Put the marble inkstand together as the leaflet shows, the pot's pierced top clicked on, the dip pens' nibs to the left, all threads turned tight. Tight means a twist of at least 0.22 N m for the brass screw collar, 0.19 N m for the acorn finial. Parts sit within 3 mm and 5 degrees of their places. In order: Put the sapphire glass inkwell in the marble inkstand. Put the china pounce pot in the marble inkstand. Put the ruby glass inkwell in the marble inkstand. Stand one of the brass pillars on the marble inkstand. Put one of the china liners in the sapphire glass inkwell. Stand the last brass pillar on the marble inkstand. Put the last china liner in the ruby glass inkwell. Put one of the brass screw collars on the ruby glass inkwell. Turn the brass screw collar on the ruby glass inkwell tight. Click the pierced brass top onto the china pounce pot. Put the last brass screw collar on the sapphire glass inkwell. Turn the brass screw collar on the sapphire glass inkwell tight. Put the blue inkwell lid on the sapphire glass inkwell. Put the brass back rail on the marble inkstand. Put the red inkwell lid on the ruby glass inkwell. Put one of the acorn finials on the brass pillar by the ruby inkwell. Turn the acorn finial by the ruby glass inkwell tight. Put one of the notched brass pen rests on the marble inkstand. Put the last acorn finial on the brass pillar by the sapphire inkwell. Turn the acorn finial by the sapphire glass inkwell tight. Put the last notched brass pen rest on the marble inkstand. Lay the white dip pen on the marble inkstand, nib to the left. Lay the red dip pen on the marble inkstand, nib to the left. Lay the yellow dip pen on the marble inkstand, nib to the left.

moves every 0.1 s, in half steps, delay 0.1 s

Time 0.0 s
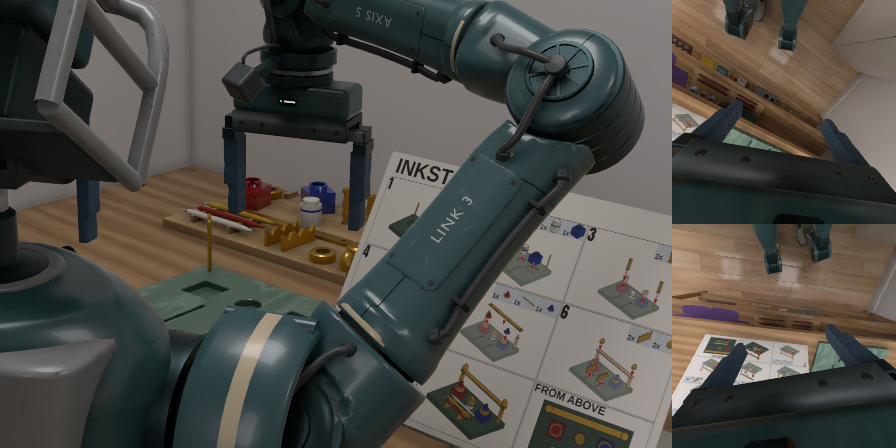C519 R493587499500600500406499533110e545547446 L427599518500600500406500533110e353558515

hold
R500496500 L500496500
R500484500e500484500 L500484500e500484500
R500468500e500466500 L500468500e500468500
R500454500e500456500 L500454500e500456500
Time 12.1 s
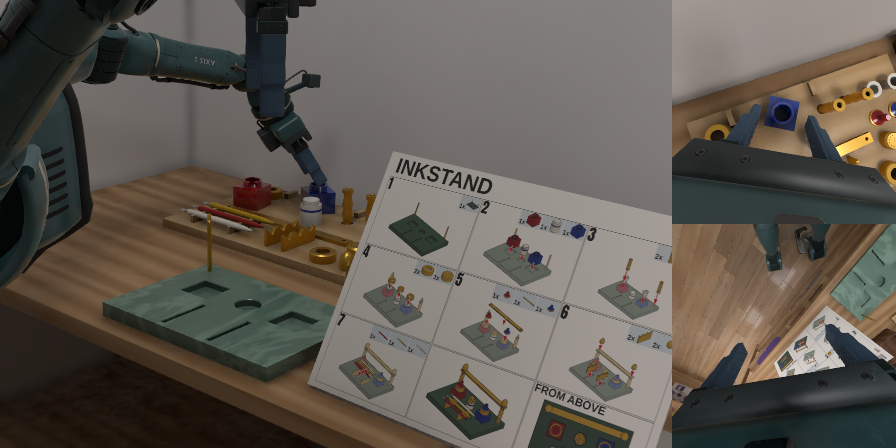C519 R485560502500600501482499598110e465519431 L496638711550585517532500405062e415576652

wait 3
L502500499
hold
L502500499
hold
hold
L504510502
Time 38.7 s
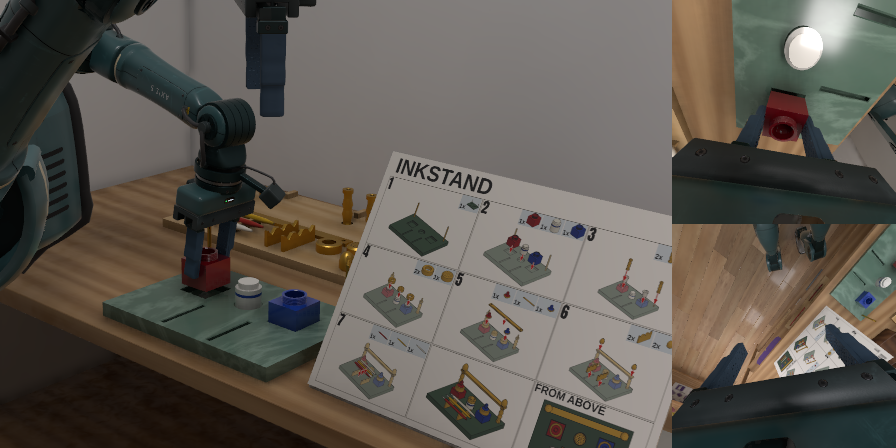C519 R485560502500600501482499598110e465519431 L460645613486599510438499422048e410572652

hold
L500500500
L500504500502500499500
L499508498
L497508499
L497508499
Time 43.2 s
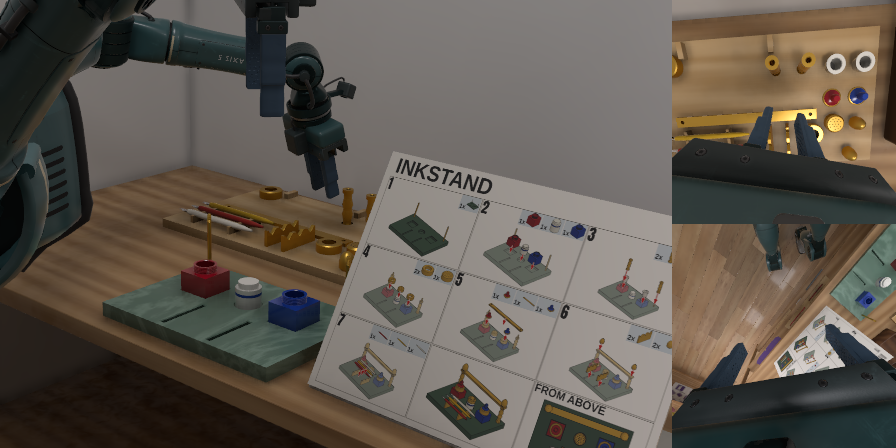C519 R485560502500600501482499598110e465519431 L504635685521595522565503424032e422570650

L543498567503466483500
L527500542503478491500
L512500518
hold
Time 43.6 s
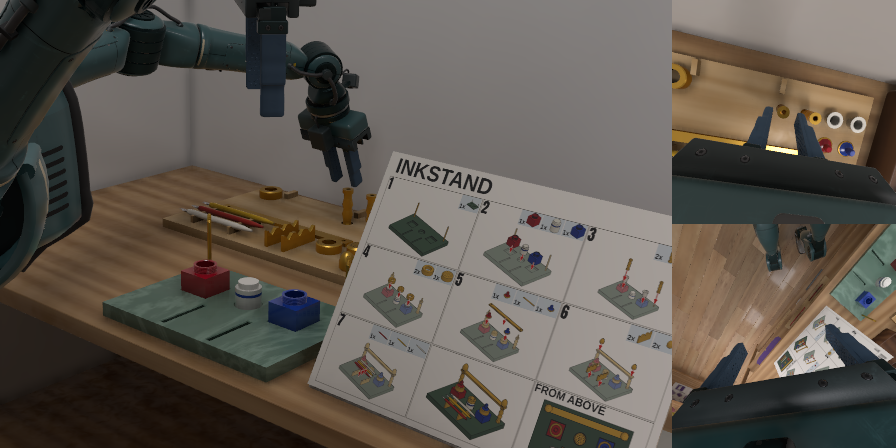C519 R485560502500600501482499598110e465519431 L510635695524593528578499438032e430572647

hold
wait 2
L503510501
L503522501
L503536501499498498500
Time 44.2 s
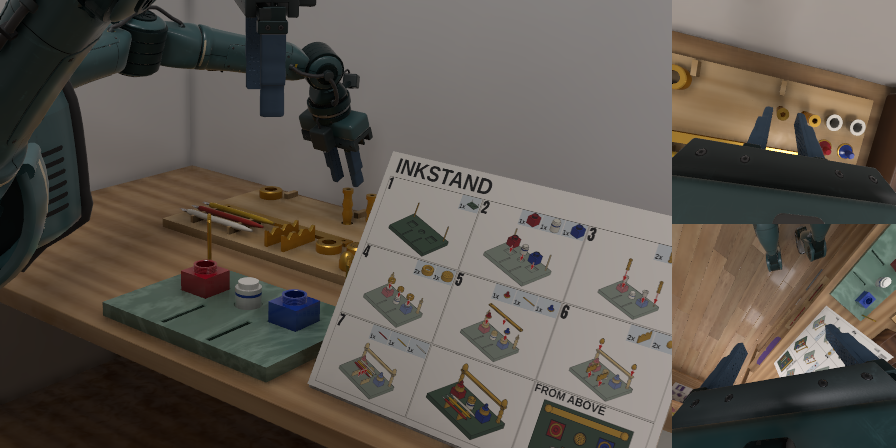C519 R485560502500600501482499598110e465519431 L510636695524593528578499437032e431573647

L499540503
L499532503
L500520500
L502508499
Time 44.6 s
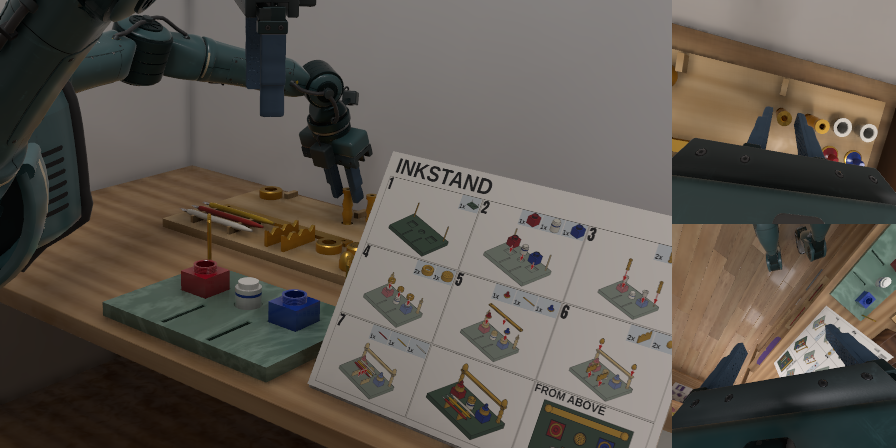C519 R485560502500600501482499598110e465519431 L510643695524593528579498438032e432576646

hold
L500500500
L500500500500500500468
hold
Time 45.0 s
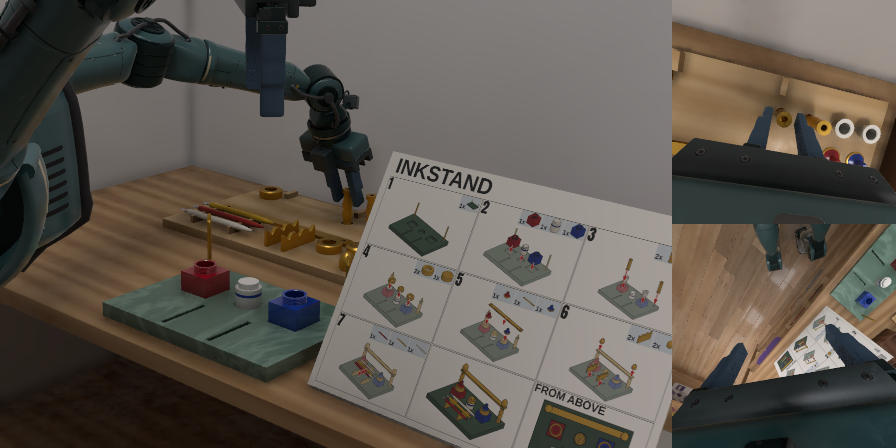C519 R485560502500600501482499598110e465519431 L511644695524593528579498438031e432576646

hold
hold
hold
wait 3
L500494500
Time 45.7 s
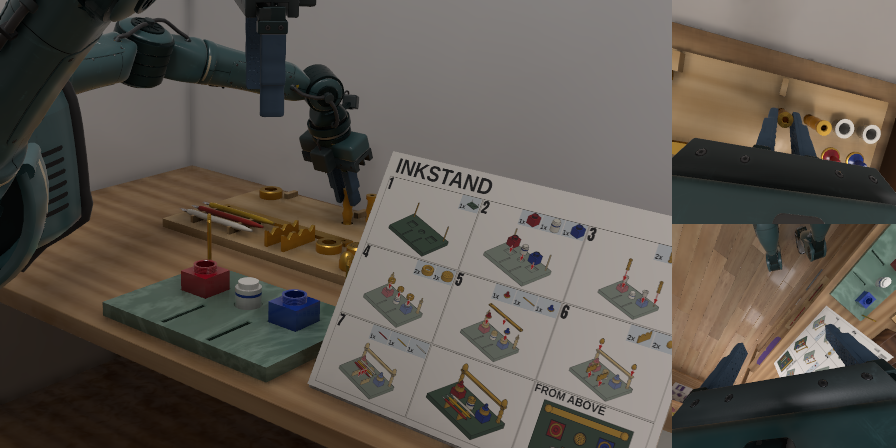C519 R485560502500600501482499598110e465519431 L511644695524593528579498438018e432576646

L500486500
L498468501503500501500
L497448499
L499420498500502500500
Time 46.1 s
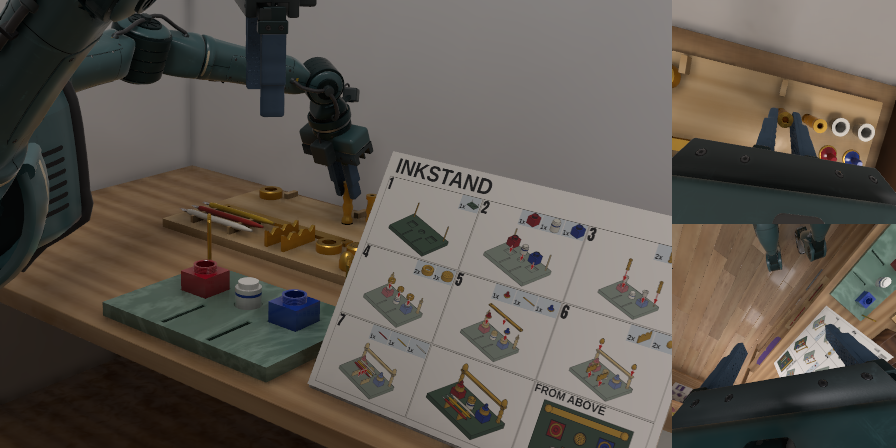C519 R485560502500600501482499598110e465519431 L510638695524593529578499438018e431573647

L499400496500504500500e488456503
L499404474500510500500
L499418450500516500500
L500450418498528501500
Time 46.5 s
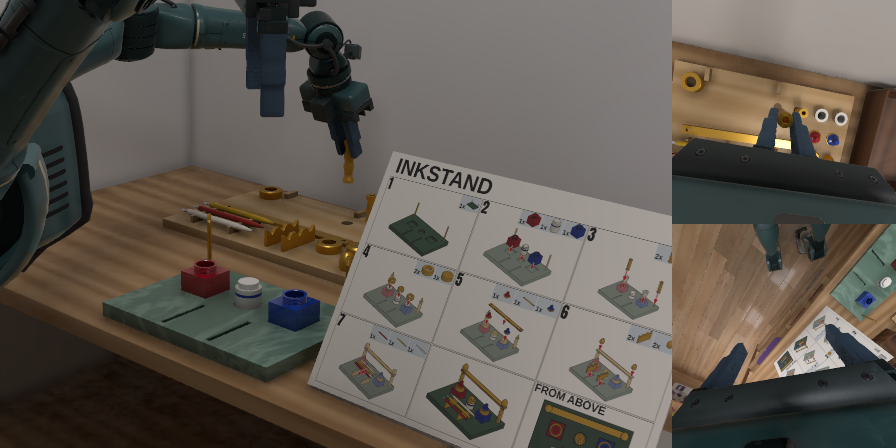C519 R485560502500600501482499598110e465519431 L510619690526593527574499433018e425565648

L501474391498540501500
L498492373500546500500
L498498366500548500500
L499500363498548501500
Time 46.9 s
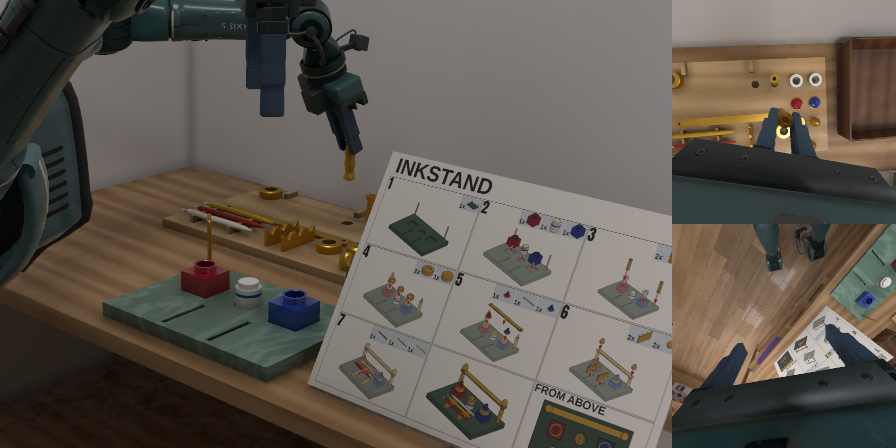C519 R485560502500600501482499598110e465519431 L510615666533592519550500414018e417565651

L499502363498548501500
L499502363498550501500e497494499
L497502361498550501500e508490497
L497500364500548500500e514488495
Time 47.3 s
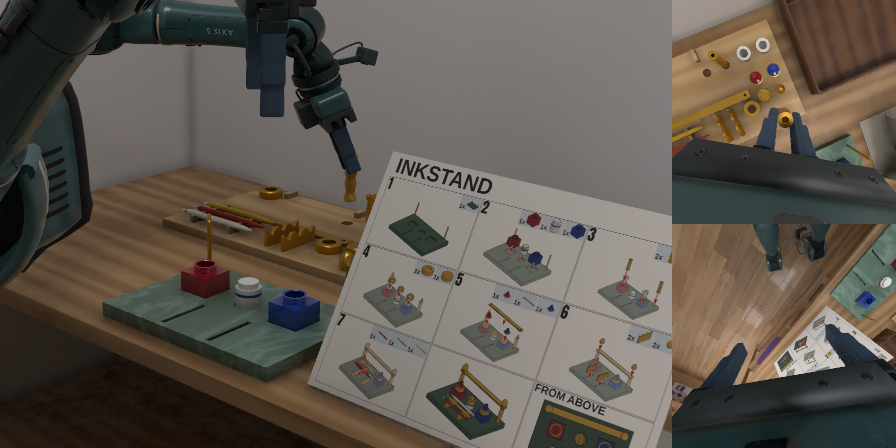C519 R485560502500600501482500598110e465519431 L510615638537593507518500402018e416565651

L496502362499548498500
L495500361497550499500
L496500362498550501500
L496500370498546501500
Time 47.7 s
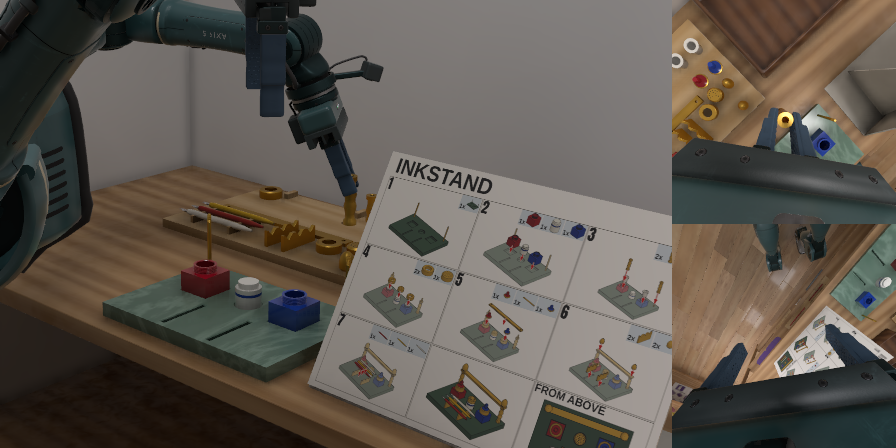C519 R485560502500600501482500598110e465519431 L509615609537593494483500402018e422563649

L496500387500540500500e547484480
L496500416500530500500e536482482
L498498448500520500500e524490489
L499500474
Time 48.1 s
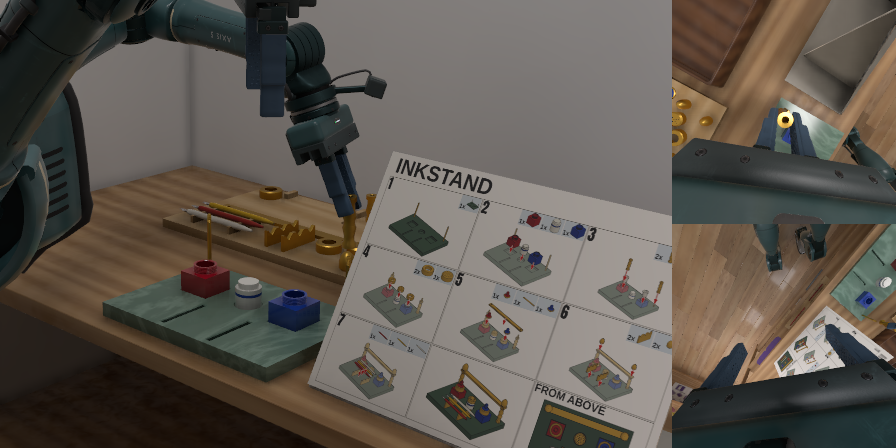C519 R485560502500600501482499598110e465519431 L509615591535593486461501408018e430560645

hold
L500500500
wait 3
L501504502497500499500
L501508502
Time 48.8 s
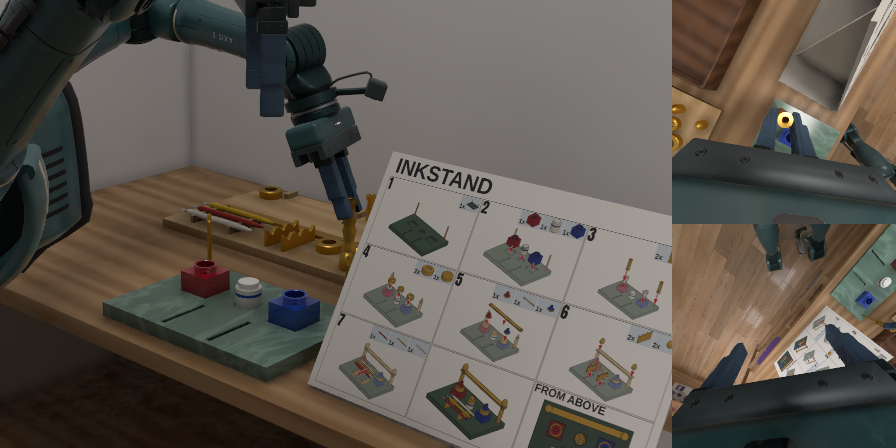C519 R485560502500600501482499598110e465519431 L509615590535593485460500408018e431560645

L501510502498500501500
L503510501
L502510499
L500510500
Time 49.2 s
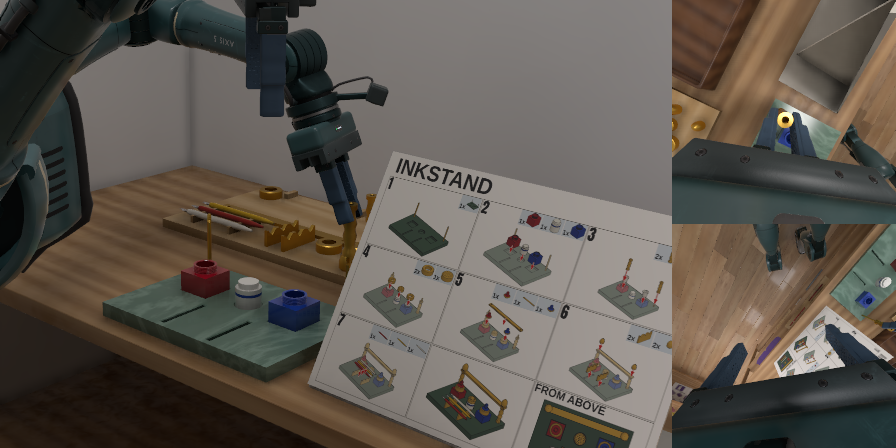C519 R485560502500600501482499598110e465519431 L509618590534593484460499408018e431561645

L498512501500500500500
L501512502
L501510502
L501506502
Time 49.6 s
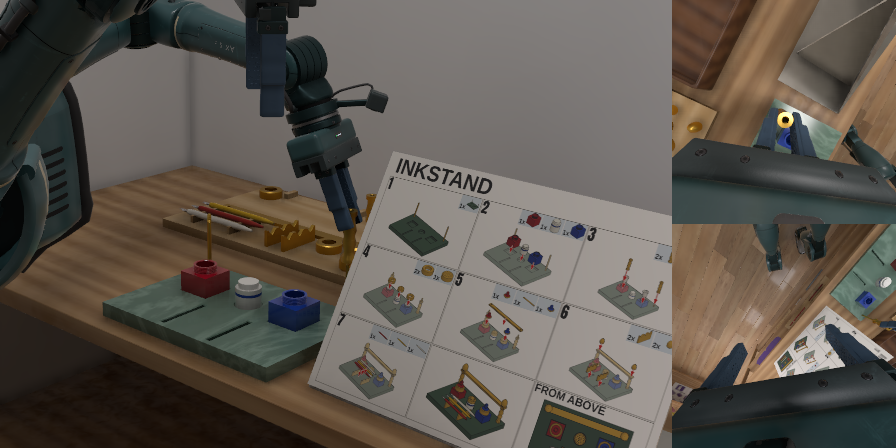C519 R485560502500600501482499598110e465519431 L509620590534593483460498408018e431562645

hold
hold
L500512500
L500524500
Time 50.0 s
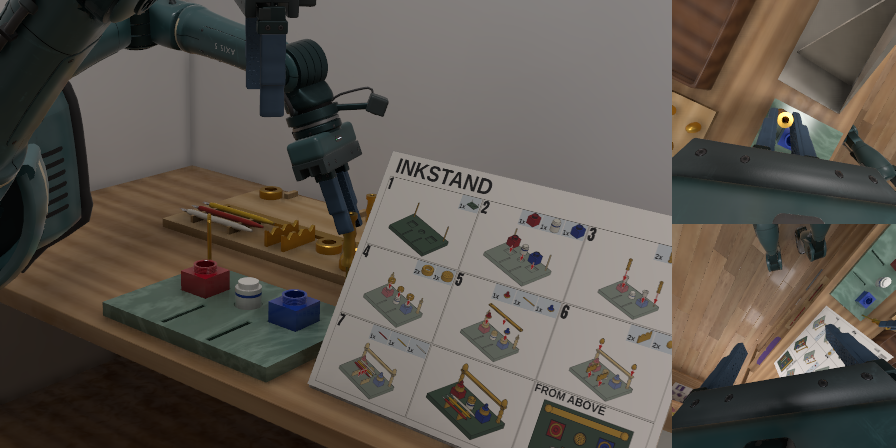C519 R485560502500600501482499598110e465519431 L509621590534593483460498408018e431562645

L500540500
L498550501
L498556501
L500556500502500499500
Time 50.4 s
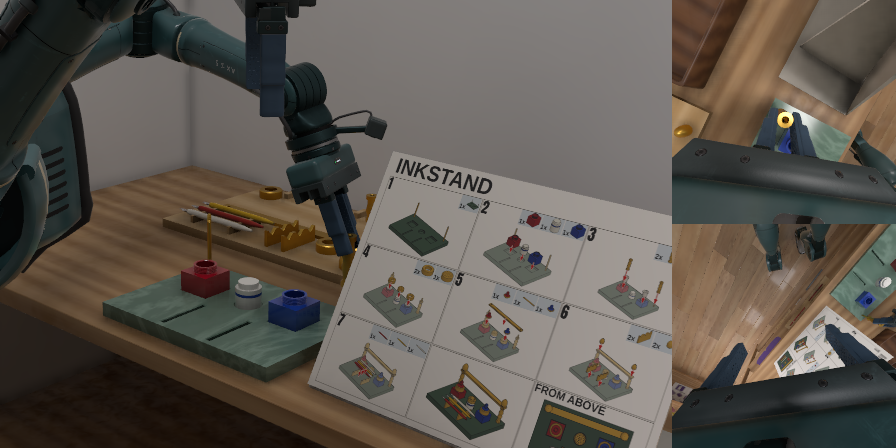C519 R485560502500600501482499598110e465519431 L509631590534593484460498408018e432566646

L500550500e513508494
L500538500e509506496
L501522502
L498514501
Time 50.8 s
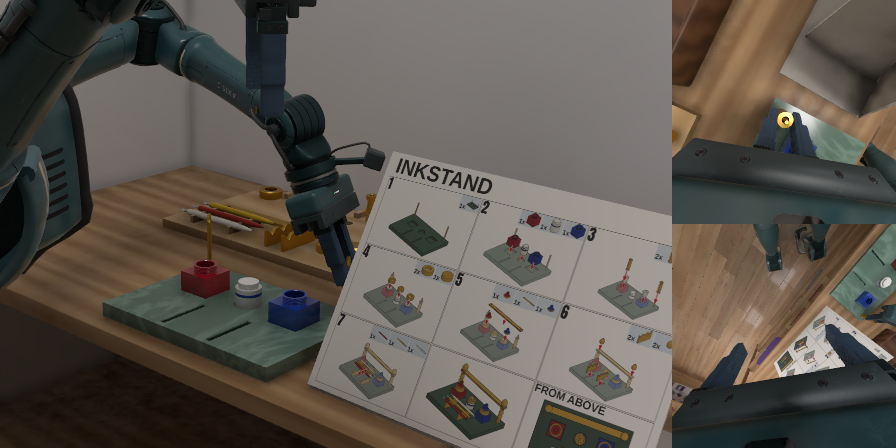C519 R485559502500600501482499598110e465519431 L509639590534593484460499408018e434568645

hold
L498504501
hold
hold
L500500500500500500500
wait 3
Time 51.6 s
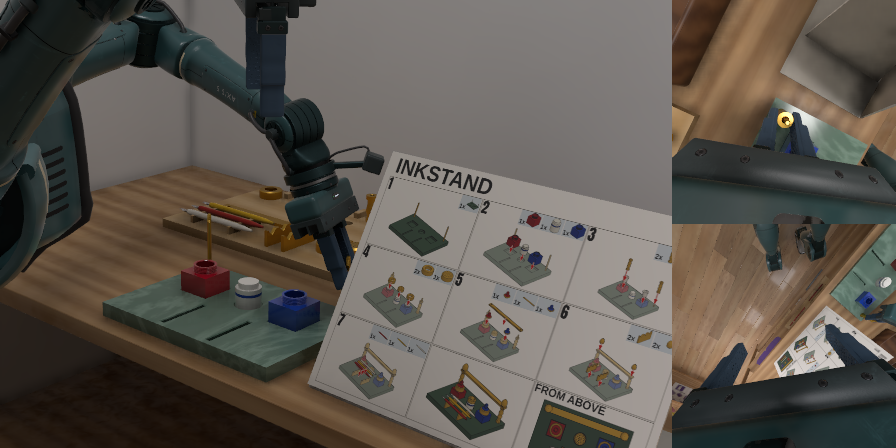C519 R485560502500600501482499598110e465519431 L509639590535592484460499408018e434568645

L500500500500500500514
hold
hold
hold
hold
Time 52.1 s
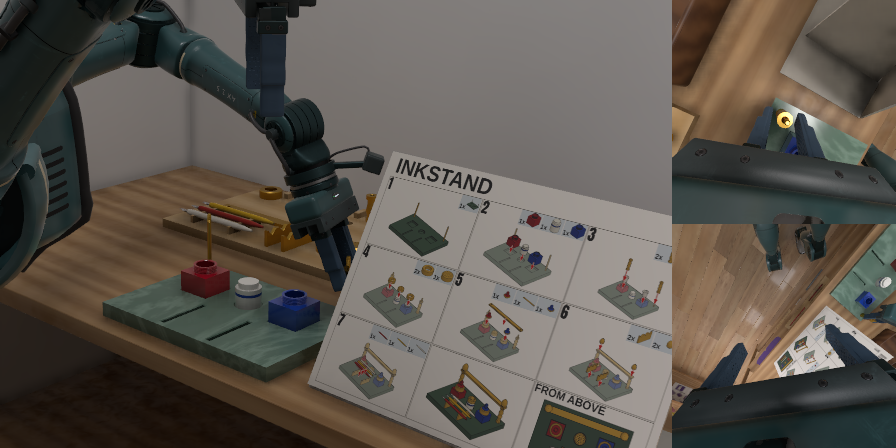C519 R485560502500600501482499598110e465519431 L509639590535592484460499408032e434568645

L500496500501500502500
L500486500
L500470500
L501454504500498500500
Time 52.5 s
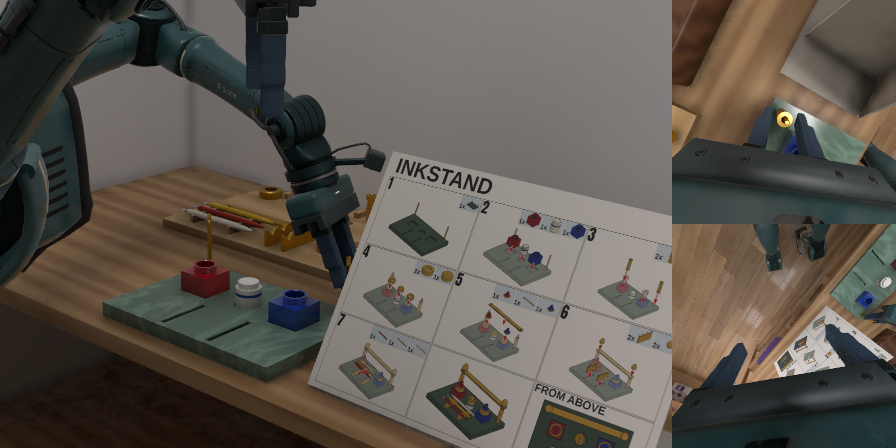C519 R485560502500600501482499598110e465519431 L509637590534593484460499408032e434567645

L505442514500496500500
L508444533500490500513
L518458562500478500500
L523482591500468500500
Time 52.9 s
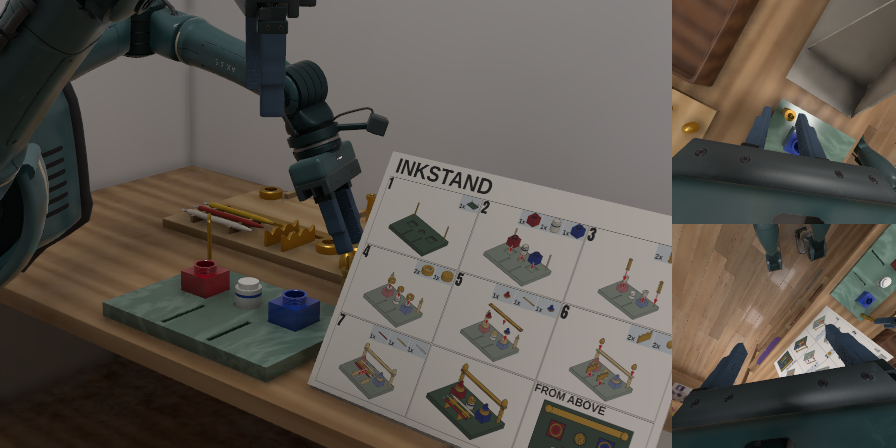C519 R485560502500600501482499598110e465519431 L511626597535593487468499405044e430565647

L530506615500460500500e475502510
L533520627501458502500
L535524633501456502500
L535526633500454500500
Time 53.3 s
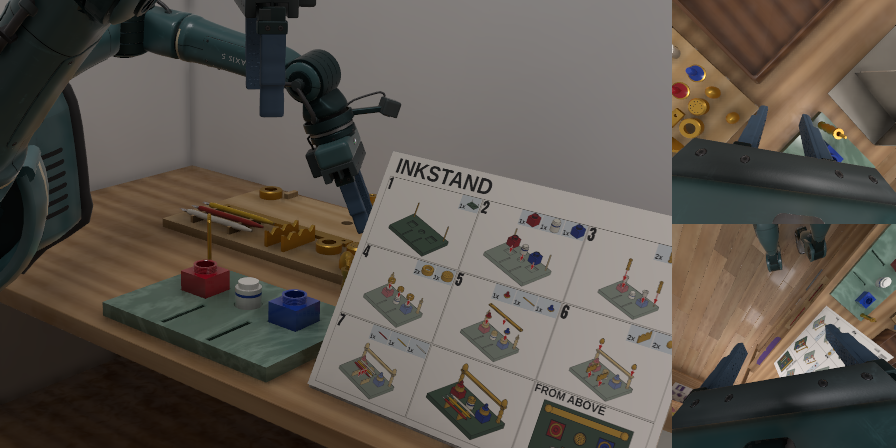C519 R485560502500600501482499598110e465520431 L517628622537593498497499400045e426566648

L534526632502454499500
L534524632503456501500
L534524632503456501500e533506487
L533526630500454500500e544508482
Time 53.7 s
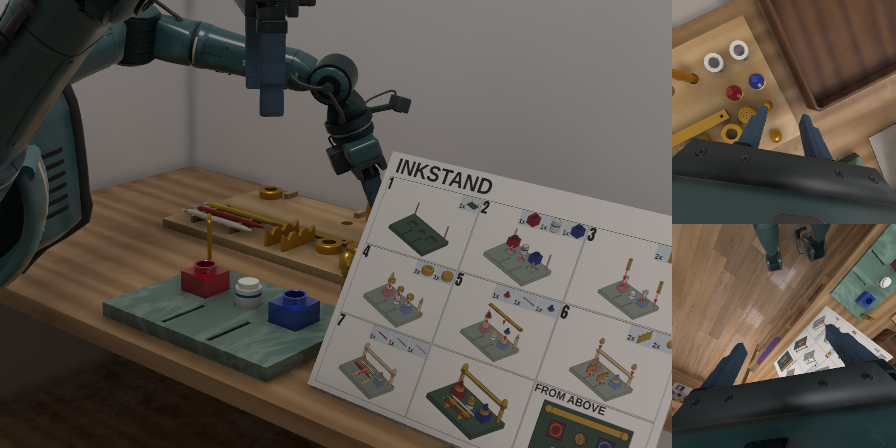C519 R485560502500600501482499598110e465519431 L524633650535593509528499404045e430569647

L533526630502454499500
L528530619502460499500
L525536597502468499500
L519540567502476499500
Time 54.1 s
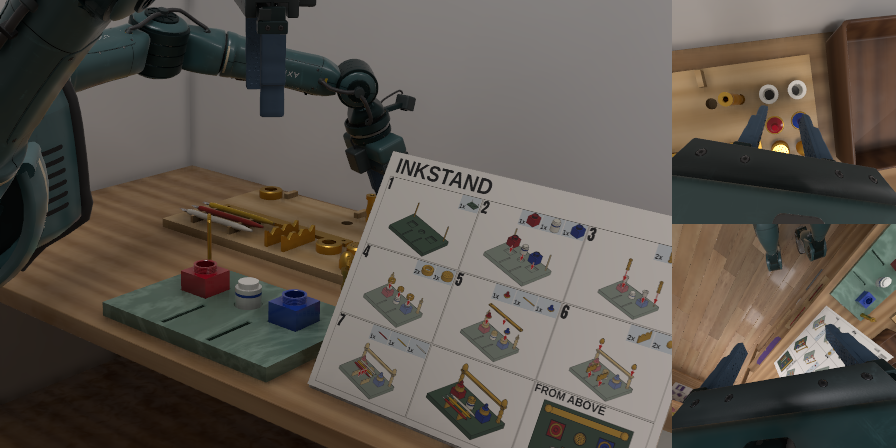C519 R485560502500600501482500598110e465519431 L529639674531593518555498416045e442573641

L512536535
L505526514503496501500
hold
hold
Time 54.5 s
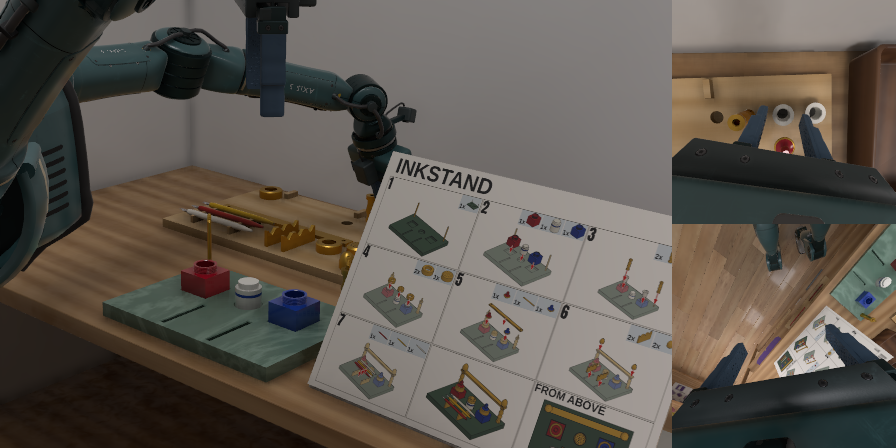C519 R485560502500600501482499598110e465519431 L530645679530593521559499420045e446578638

hold
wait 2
L502510499499500498500
L503520501
L503524501
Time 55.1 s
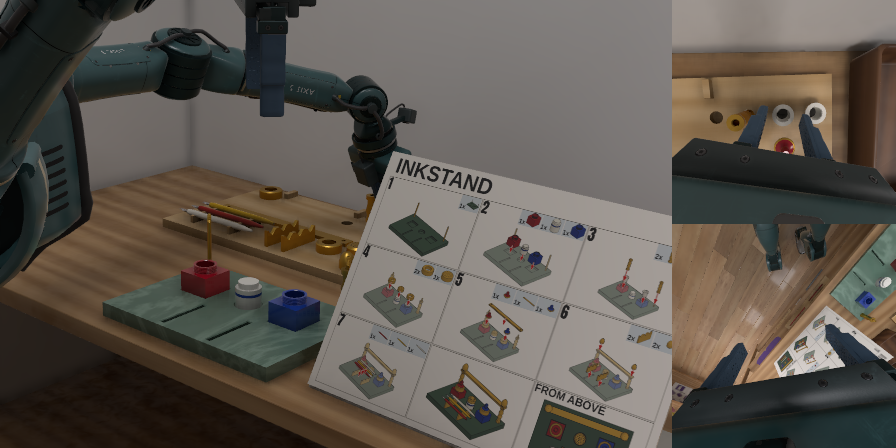C519 R485560502500600501482499598110e465519431 L531646679531593521559498420045e447579638

L502518499
hold
L498504501
hold
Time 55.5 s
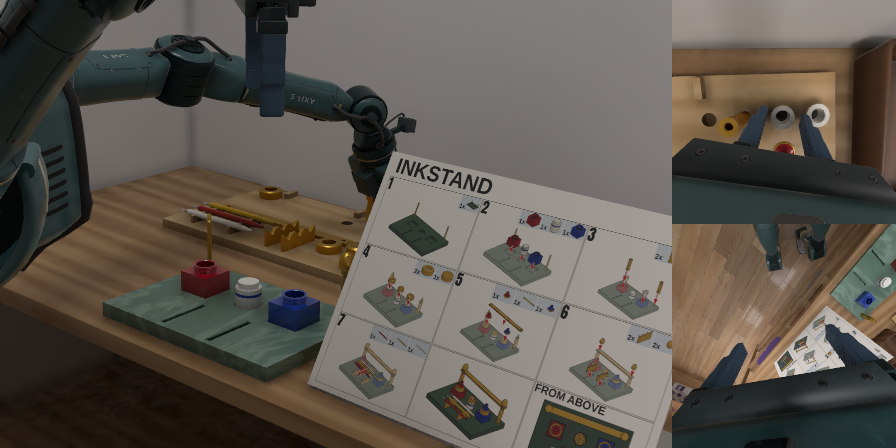C519 R485560502500600501482499598110e465519431 L531649678531593521559498420045e447580637

L500504500500498500460
L500504500500498500460
L498504501501500502460
hold
